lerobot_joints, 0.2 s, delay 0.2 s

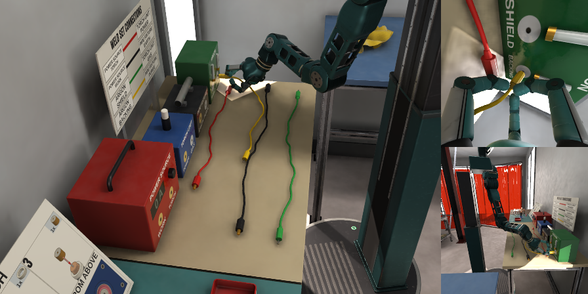R joints 65 15 83 25 -81 -17, 404 -435 50, 74 -53 -42, 11 -52 85, 13, tips 0 -18 136, 6 3 131, -16 9 136. Torso joints 755. Base. Camera 543 1099 943, -5 -78 -62, -99 10 -5
{"j1.pos": 65.4, "j2.pos": 14.7, "j3.pos": 82.6, "j4.pos": 25.1, "j5.pos": -80.9, "j6.pos": -16.9, "grip.pos": 9, "thumb_x.pos": 0.0, "thumb_y.pos": -18.3, "thumb_z.pos": 135.7, "index_x.pos": 5.7, "index_y.pos": 3.3, "index_z.pos": 130.7, "middle_x.pos": -16.4, "middle_y.pos": 9.4, "middle_z.pos": 135.9, "t1.pos": 755.0, "forward.pos": 0.0, "left.pos": 0.0, "turn_left.pos": 0.0}

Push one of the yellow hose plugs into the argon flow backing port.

{"j1.pos": 66.4, "j2.pos": 14.4, "j3.pos": 81.9, "j4.pos": 27.4, "j5.pos": -79.2, "j6.pos": -19.7, "grip.pos": 10, "thumb_x.pos": 0.0, "thumb_y.pos": -17.8, "thumb_z.pos": 136.6, "index_x.pos": 11.3, "index_y.pos": 7.1, "index_z.pos": 136.7, "middle_x.pos": -12.8, "middle_y.pos": 7.7, "middle_z.pos": 136.9, "t1.pos": 755.0, "forward.pos": 0.2, "left.pos": 0.0, "turn_left.pos": 0.0}
